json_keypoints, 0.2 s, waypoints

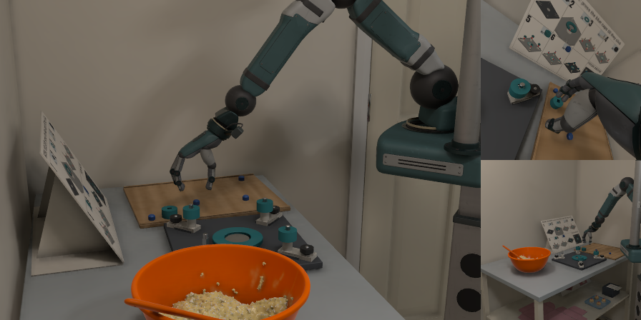R 535 363 102, -3 6 -100, 86 51 0, 51, tips 15 13 125, 24 80 126, 7 80 125. Base. Camera -313 1590 606, 48 -83 -28, -86 -50 0
{"arm": {"points": [539.1, 355.9, 221.7, 504.6, 344.4, 101.9, 565.9, 380.8, 102.0], "thumb": [14.8, 13.4, 124.5], "index": [24.3, 79.6, 125.6], "middle": [6.5, 79.8, 125.1]}, "base": [0.0, 0.0, 0.000]}

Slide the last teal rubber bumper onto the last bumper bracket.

{"arm": {"points": [589.5, 361.5, 216.0, 551.7, 359.1, 96.6, 616.7, 389.5, 97.0], "thumb": [14.7, 13.5, 124.5], "index": [24.3, 80.5, 125.6], "middle": [6.5, 80.6, 125.9]}}
